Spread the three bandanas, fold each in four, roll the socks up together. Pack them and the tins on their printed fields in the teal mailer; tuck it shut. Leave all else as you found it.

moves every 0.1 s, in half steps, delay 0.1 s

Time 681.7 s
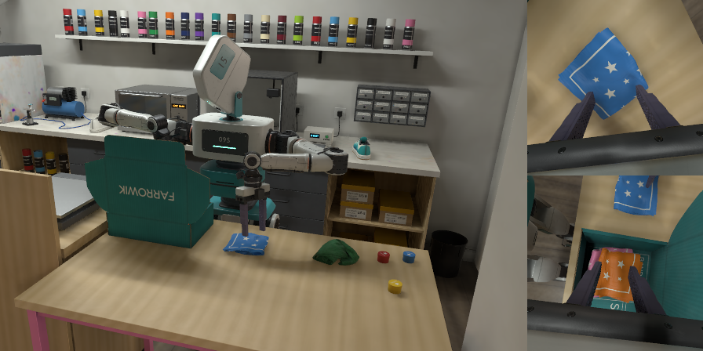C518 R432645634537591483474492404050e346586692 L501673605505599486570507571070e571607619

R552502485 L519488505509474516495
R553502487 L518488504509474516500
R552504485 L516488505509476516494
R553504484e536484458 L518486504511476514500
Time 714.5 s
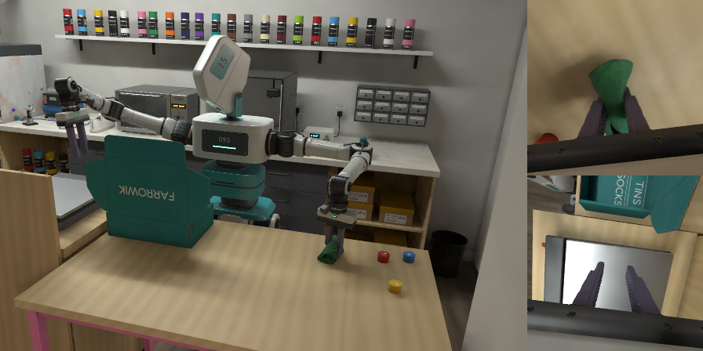C518 R330619649514599496474500404040e341586716 L571685588500600500416500554027e603609655

hold
L500502500
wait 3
L500498500
L500492500
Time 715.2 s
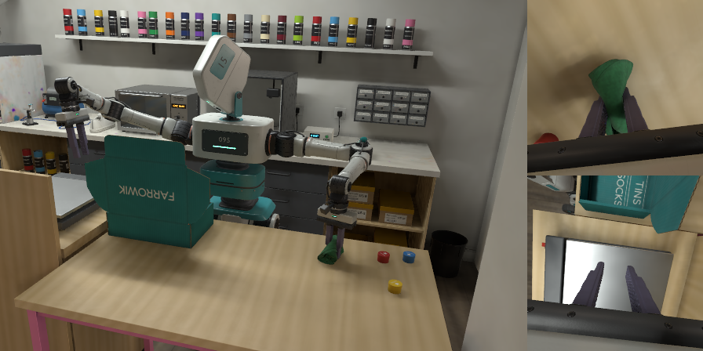C518 R330619649514599496474500404040e341586716 L571685587500600500416500554025e603609655

L498484501
L497474500500498500500
L494466502
L490460503
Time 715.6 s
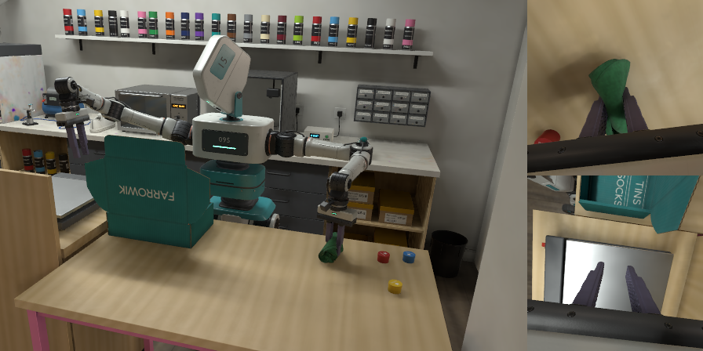C518 R330619649514599496474500404040e341586716 L571682588500600500416500554024e603609655

L482454506503498500500
L472450509
L463450514501496502500
L455446517502496503500
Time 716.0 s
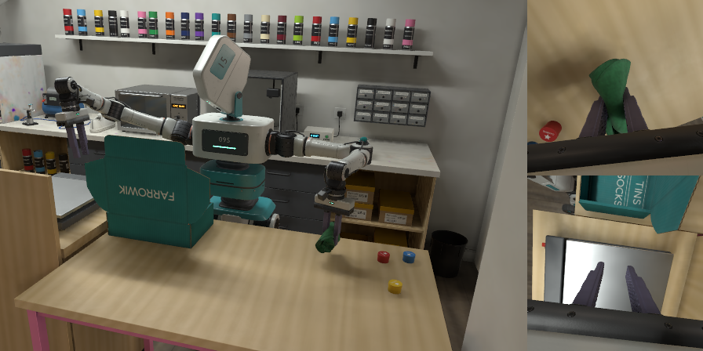C518 R330619649514599496474500404040e341586716 L567672589500600501415499553024e603608654

L449448519502496503500
L445450520502496503500
Re500502500 L443456521504496505500e491486482
L439464522502496506500
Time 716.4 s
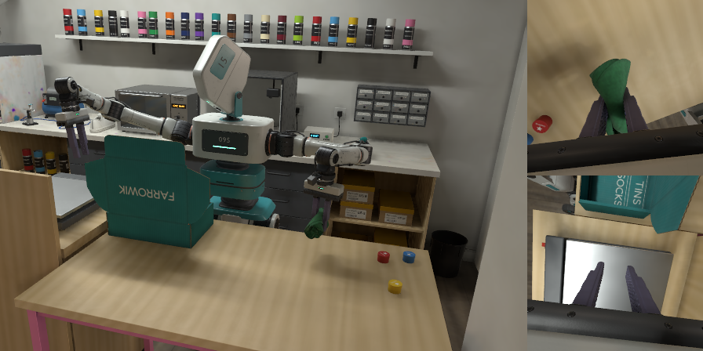C518 R330619649514599496474500404040e341586716 L556661593498600502413497550024e601607651

L433472524501494504500
L427480526504494505500
L422484527504496505500
L419488526504496505500
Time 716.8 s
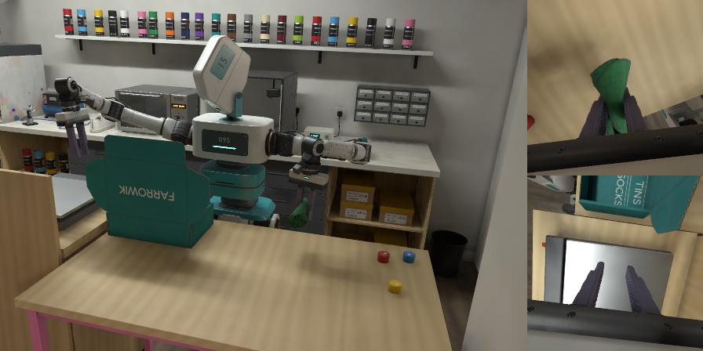C518 R330619649514599496474500404040e341586716 L541654598494600503412493546024e598605646

L418488528502494506500
L418488528501494504500
L418488528501494504500e468480462
L418488528502494506500
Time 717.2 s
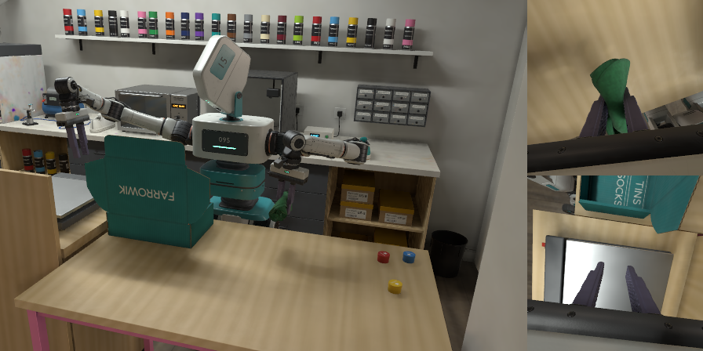C518 R330619649514599496474500404040e341586716 L523651605491600504410491543024e592603638

L419488529504494505500
L418488528504494505500
L419488526502496506500
L421488528502496506500
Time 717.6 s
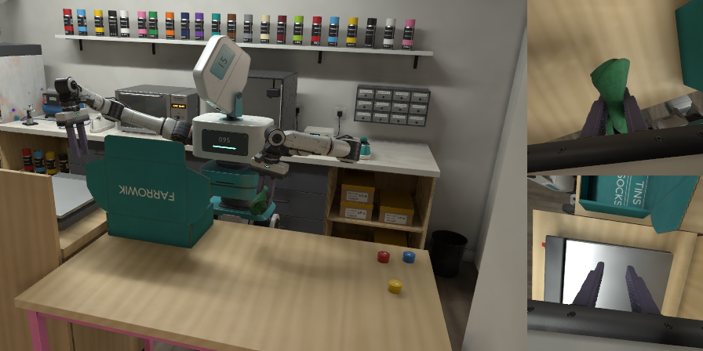C518 R330619649514599496474500404040e341586716 L505649611489599505409487538024e583598628

L427490526502496506500
L431490522501496504500e453482471
L446492519502496503500e461480479
L461494512502496503500
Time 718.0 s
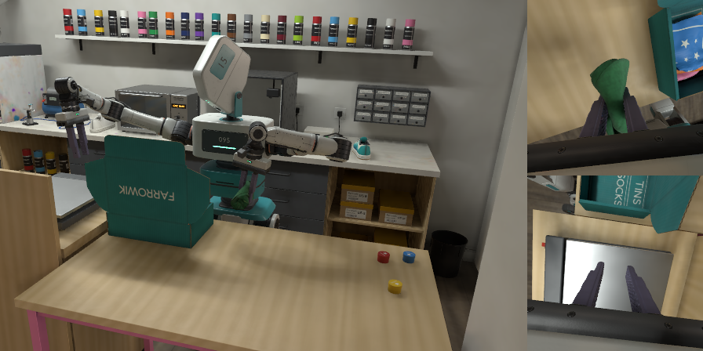C518 R330619649514599496474500404040e341586716 L489646616485599506408484536024e572595620

L478496507
hold
L498500501
L500500500
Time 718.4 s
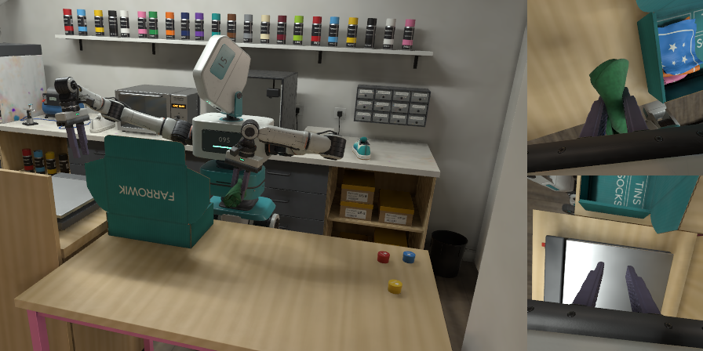C518 R330619649514599496474500404040e341586716 L483645618484599507407483534024e567593618

hold
hold
L485500504
L469500509500498503500
L447498516501498504500
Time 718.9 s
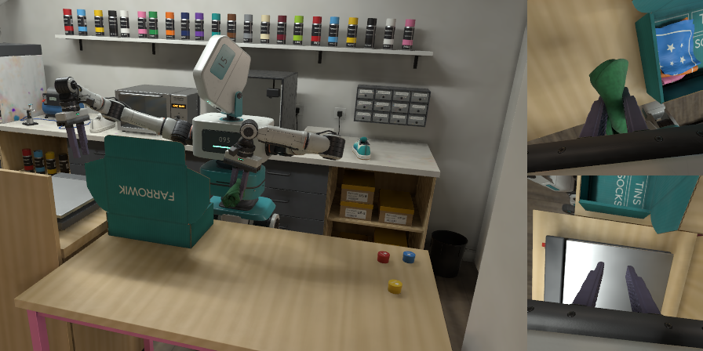C518 R331619649514599496474500404040e341586716 L481645619484598507408482534024e566593618

L430498521502498506500
L417498523503498508500
L407498526502498509500
L402498527502498509500
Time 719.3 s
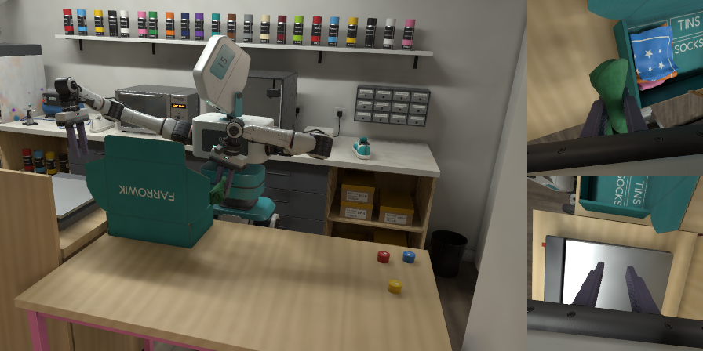C518 R330619649514599496474500404040e341586716 L465645624479598508408478532024e555591613

L402496527502498509500
L402496527502498509500
L403498529502498509500e420488498
L403498529502498509500
